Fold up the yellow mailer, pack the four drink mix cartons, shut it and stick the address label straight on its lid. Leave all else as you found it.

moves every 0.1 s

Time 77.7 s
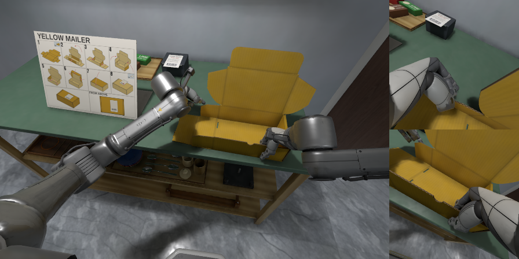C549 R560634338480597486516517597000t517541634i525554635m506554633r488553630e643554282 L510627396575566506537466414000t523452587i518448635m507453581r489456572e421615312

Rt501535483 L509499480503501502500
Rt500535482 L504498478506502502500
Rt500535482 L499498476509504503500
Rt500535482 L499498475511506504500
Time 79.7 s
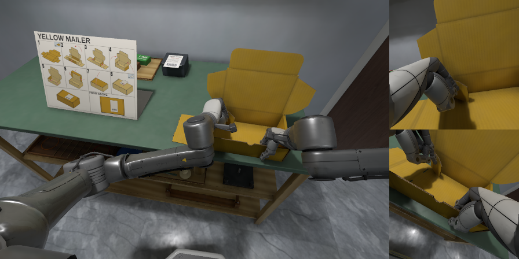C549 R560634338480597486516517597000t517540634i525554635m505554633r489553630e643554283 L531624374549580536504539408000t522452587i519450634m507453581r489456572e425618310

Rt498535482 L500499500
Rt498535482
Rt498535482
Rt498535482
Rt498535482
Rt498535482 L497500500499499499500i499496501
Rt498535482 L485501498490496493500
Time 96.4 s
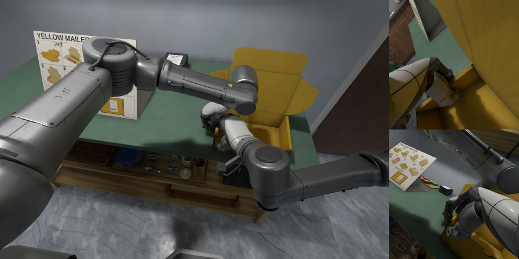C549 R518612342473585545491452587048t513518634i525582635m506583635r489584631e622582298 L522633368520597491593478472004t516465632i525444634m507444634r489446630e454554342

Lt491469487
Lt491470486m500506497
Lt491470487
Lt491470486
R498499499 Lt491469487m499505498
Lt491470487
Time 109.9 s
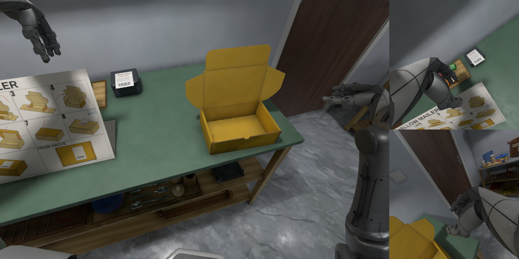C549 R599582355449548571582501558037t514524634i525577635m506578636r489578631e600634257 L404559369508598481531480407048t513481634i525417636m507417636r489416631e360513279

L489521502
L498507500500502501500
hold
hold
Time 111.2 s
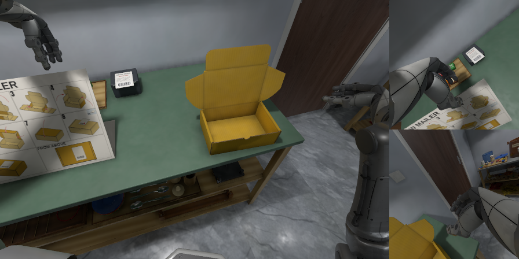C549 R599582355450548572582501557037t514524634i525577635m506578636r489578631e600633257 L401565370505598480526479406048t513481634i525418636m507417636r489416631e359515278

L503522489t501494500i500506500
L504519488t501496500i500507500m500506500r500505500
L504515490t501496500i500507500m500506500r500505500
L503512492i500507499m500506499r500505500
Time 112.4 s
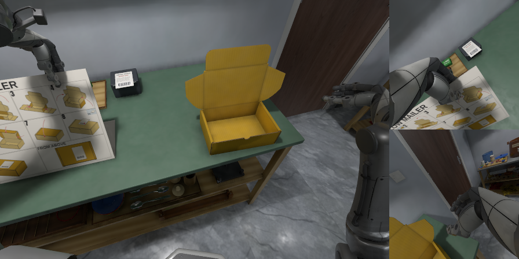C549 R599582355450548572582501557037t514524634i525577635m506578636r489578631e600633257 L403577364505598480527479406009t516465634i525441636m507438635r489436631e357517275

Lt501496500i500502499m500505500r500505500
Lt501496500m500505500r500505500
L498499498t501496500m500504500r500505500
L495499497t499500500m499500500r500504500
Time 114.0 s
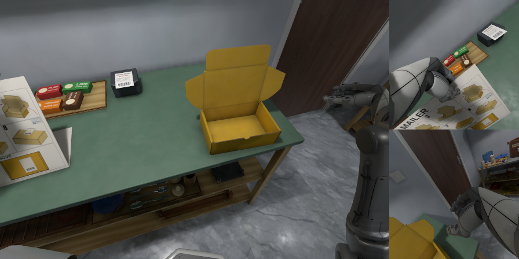C549 R599582355450548572582501557037t514524634i525577635m506578636r489578631e600633257 L362577352506598480527479406000t517458633i525444635m508445635r489445631e353516250

L460498488t503467483e500500488
L463499488t503467483e500500491
L467498489t503467483e500501493
L471498490t503467483e500501495
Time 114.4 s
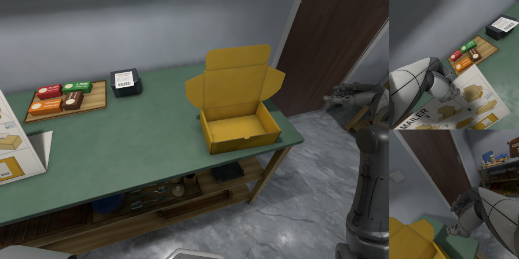C549 R599582355450548572582501557037t514524634i525577635m506578636r489578631e600633257 L347577348506598480527479406000t517458633i525444635m508445635r489445631e353516245

L476498492t503467483
L481498494t503467483
L488498495t503467483
L493498496t503467483
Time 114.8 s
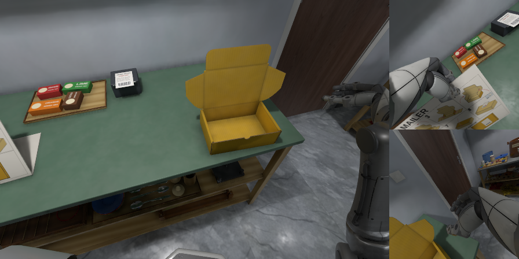C549 R599582355450548572582501557037t514524634i525577635m506578636r489578631e600633257 L337576346506598480527479406000t517458633i525444635m508445635r489445631e353516244

Lt503467483
Lt503467483
Lt503467483
Lt503467483
Lt502474489i496517492m498508496r500503499
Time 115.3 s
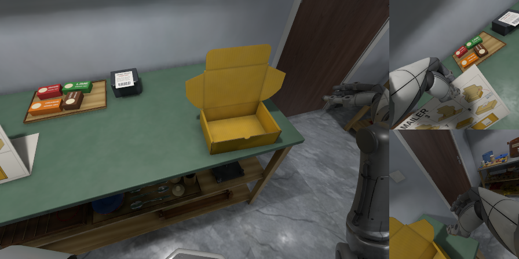C549 R599582355450548572582501557037t514524634i525577635m506578636r489578631e600633257 L336576345506598480527479406000t517458633i525444635m508445635r489445631e353516244

Lt501491497i499506498m499503499r500501500
Lt500501500i501500500m501500500r500499500
Li503500500m501499500
Li501499499r500499499
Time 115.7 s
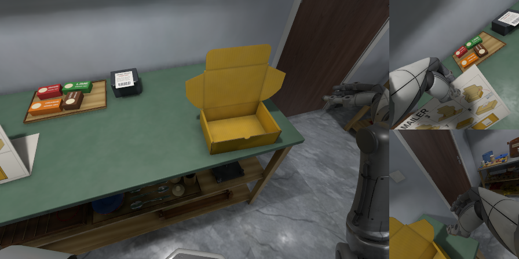C549 R599582355450548572582501557037t514524634i525577635m506578636r489578631e600633257 L336576345506598480527479406001t517460634i525442636m509443635r489443631e353516244

Lt500500499m500499499r500499500
Lt500502499i500497499m500497499r500497500
Lt499507500i500492500m500490500r500492500
Lt498511501i499488500m499488500r500491500
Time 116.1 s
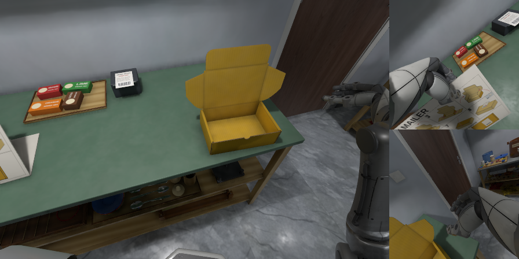C549 R599582355450548572582501557037t514524634i525577635m506578636r489578631e600633257 L336576345505598480527479406011t516464633i525437635m509436635r489438631e353516244

Lt498512501i500488500m499488500r500490500
Lt498511500i500489500m498489500r500489500
Lt498510500i500490500m499490500r500486500
Lt498511500i500490500m499489500r500488500
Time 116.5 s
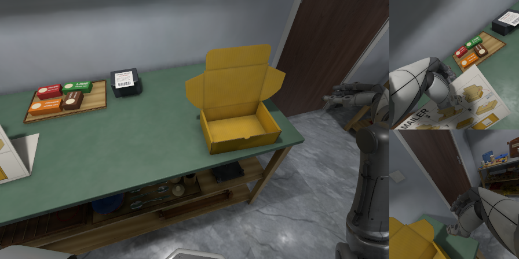C549 R599582355450548572582501557037t514524634i525577635m506578636r489578631e600633257 L336576345505598480527479406039t514478634i525422635m507422635r489423631e353516244

Lt498511500i500489500m500489500r500487500
Lt498511500i500489500m500489500r500488500
Lt498511500i500489500m500489500r500488500
Lt498511500i500489500m500489500r500489500
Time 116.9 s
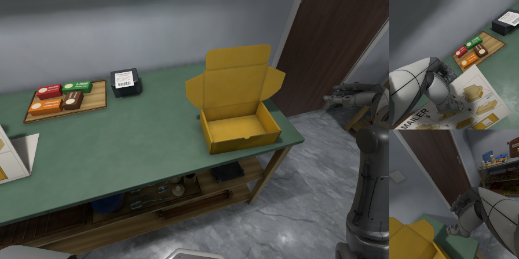C549 R599582355450548572582501557037t514524634i525577635m506578636r489578631e600633257 L336576345505598480527479406067t512492634i525408635m507408635r489408631e353516244

Li500492500r500492500
Lt499503500
hold
Lt500499500
L500498499
hold
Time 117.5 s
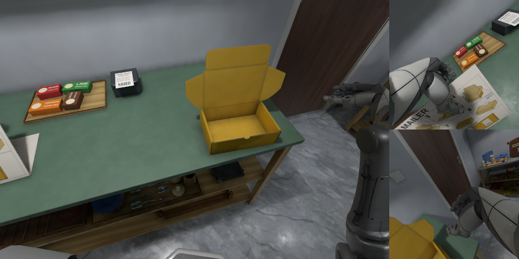C549 R599582355450548572582501557037t514524634i525577635m506578636r489578631e600633257 L336576345505598480527479406078t511496634i525402635m507402635r489401631e353516244

L501497500
L501495501
L499490504
L498484507
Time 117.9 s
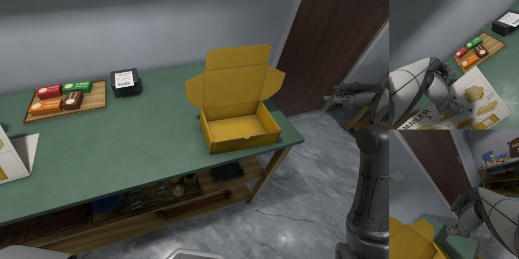C549 R599582355450548572582501557037t514524634i525577635m506578636r489578631e600633257 L335574346505598480527479406077t511496634i525402635m507402635r489401631e353516245

L496477510
L497471515499500502500
L506469524495500512500
L515474534491501523500
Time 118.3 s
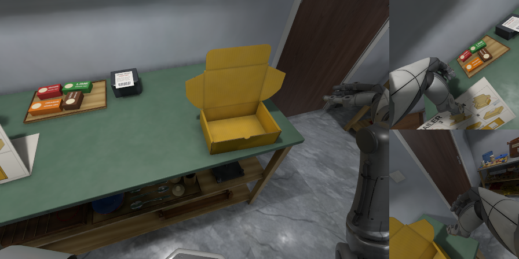C549 R599582355450548572582500557037t514524634i525577635m506578636r489578631e600633258 L334564354499597477528478407077t511496634i525402635m507402635r489401631e354516254

L520496545491502523500
L519521551494503517500
L516538549497504511500e512508552
L514544544499505507500
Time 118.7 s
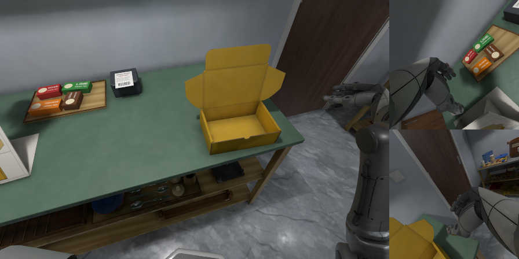C549 R599582355450548572582501557037t514524634i525577635m506578636r489578631e600633257 L340569373474591468531476408077t511496634i525402635m507402635r489401631e357518277

L512547539502505504500
L511552534504504502500
L509556529506503500500
L508558525508502499500
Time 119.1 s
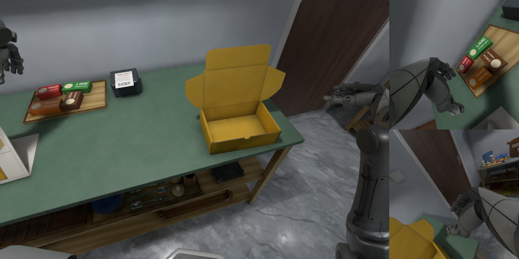C549 R599582355450548572582501557037t514524634i525577635m506578636r489578631e600633257 L344591389470591472526480406077t511496634i525402635m507402635r489401631e361525291

L505559517511502498500
L503557510513501496500e498520503
L501549502514500495500e495518497
L501538498512500496500
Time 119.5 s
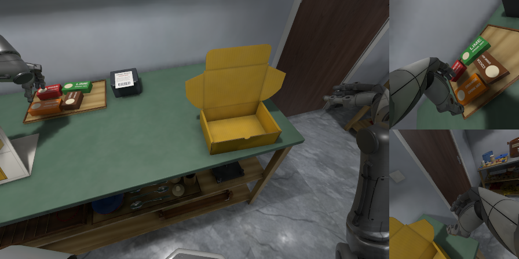C549 R599582355450548572582501557037t514524634i525577635m506578636r489578631e600633257 L346615396474596488525494403077t511496634i525402635m507402635r489401631e361534293

L501522496507500497500
L501508497
hold
hold
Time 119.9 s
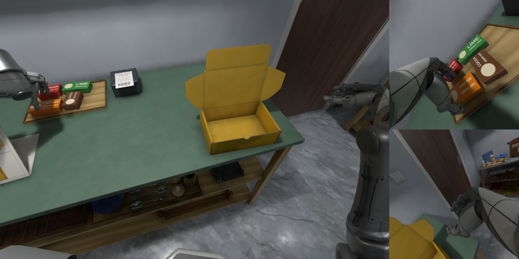C549 R599582355450548572582501557037t514524634i525577635m506578636r489578631e600633257 L346621395477597493525499403077t511496634i525402635m507402635r489401631e359537291

hold
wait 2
L500498498
hold
hold
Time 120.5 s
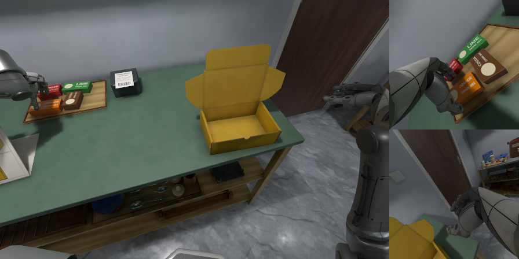C549 R599582355450548572582501557037t514524634i525577635m506578636r489578631e600633257 L346621395477597493525499403077t511496634i525402635m507402635r489401631e359537291

hold
L503506498501501500500t501497500i500505500m500504500r500504500
L505514497501502500500t501493500i500508500m500507500r500507500
L504518498t502490500i500511500m500510500r500510500
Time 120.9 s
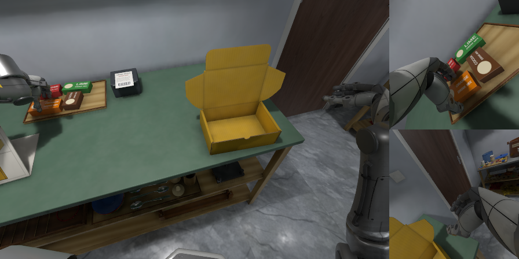C549 R599582355450548572582501557037t514524634i525577635m506578636r489578631e600633257 L347624395477597494524500403071t511493634i525407635m507406635r489405631e359538291

L502518499t502489500i500511500m500511500r500511500
L501514499t502489500i500511500m500511500r500511500
L501514497t502490500i500500501m500510500r500510500
L500508498t500494500i499501500m500502500r500503500
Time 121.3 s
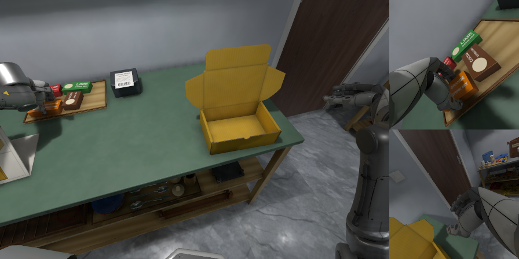C549 R599582355450548572582501557037t514524634i525577635m506578636r489578631e600633257 L347630395476597495523501403054t513486634i525414636m507416635r489418631e359541293

L501505497499500500500t500490499i499502500
L500506498t501488498i500506499m500502499
Lt501487498i500506499m500505499r500501500
Lt501486498i500506499
L500504498t501485499i500506500
L500502498t501484498m500505499
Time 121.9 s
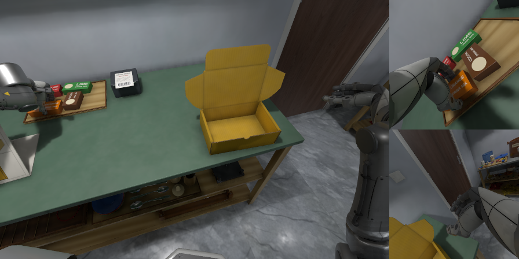C549 R599582355450548572582501557037t514524634i525577635m506578636r489578631e600633257 L347630395476597495523501403053t513485634i525415635m507415635r488416631e359542293

L500499498t501483498i499507499
L500493498t501482498i499508499m499506499
L503485497499501500500t501481497i499509499r500502500
R501499498 L517469494498505502500t501480497i500510499m500507499r500503500
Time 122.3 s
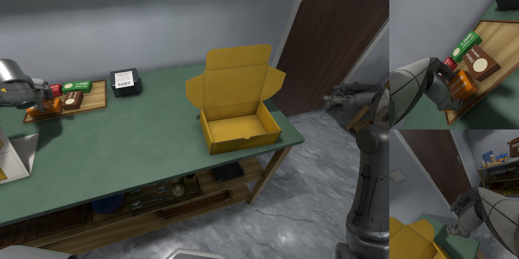C549 R599582355450548572582500557037t514524634i525577635m506578636r489578631e600633257 L348626394476597494522499402053t513484634i524415635m506415635r488416631e359540291

L532457489497508504500t501479497m500508499
L546455485496510505500t501478496i499511498m500508498
L555458484496511504500t501477496i499512498m499509498r501503500e500479493
L560464484496512502500t501476496i499513498e502481497
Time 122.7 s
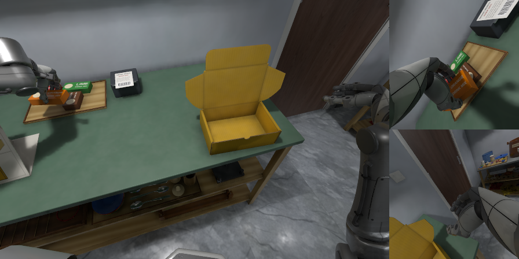C549 R599582355450548572582501557037t514524634i525577635m506578636r489578631e600633257 L367608389468595494507496400052t513483634i525416635m506415635r489417631e358531286

L563469483496511501500t502475495r500503500
L565473482496511501500t502474495i499514498m500510498r500504499
L566475482497511500500t502472494
L567478483497511499500t502471494i499515498
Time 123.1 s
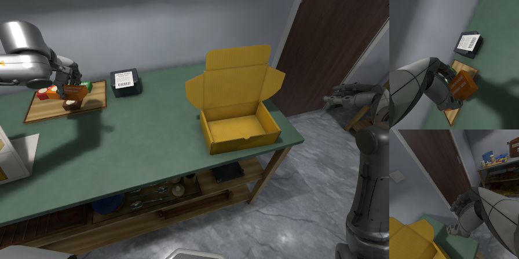C549 R599582355450548572582501557037t514524634i525577635m506578636r489578631e600633257 L394598382467594496490492401052t513483634i525416635m507415636r489419631e359526286

L568481483497510499500t502470493i499516497m500511497e510495518
L568483483498510500500t502469493r500502500e513495523
L564485484498510499500t502468493i498518497m499512497e514497524
L541491489499507499500t502467492r500503500e511497517
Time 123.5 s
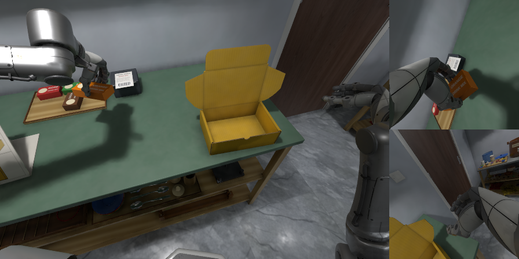C549 R599582355450548572582501557037t514524634i525577635m506578636r489578631e600633257 L421591375467594499476490403051t513483634i525416635m507415636r489419631e363524294

L516496495t502466491m499513496e505500508
Lt502465490i499519496
Lt503464490i499520496
L505499498t503464490i499521496m500514496r501504500
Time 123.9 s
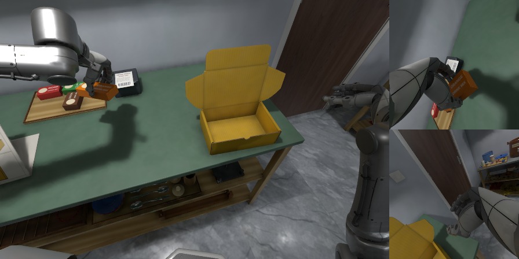C549 R599582355450548572582501557037t514524634i525577635m506578636r489578631e600633257 L423591375467594499475490404051t513482634i525415635m507415636r489419631e364524296

L529495493499504499500t503463489i498522496
L555491488499509499500t503462489m500515496
L568490485500511499500t503461489r500505499e527498535
L569493484499511499500t503462488i498522495
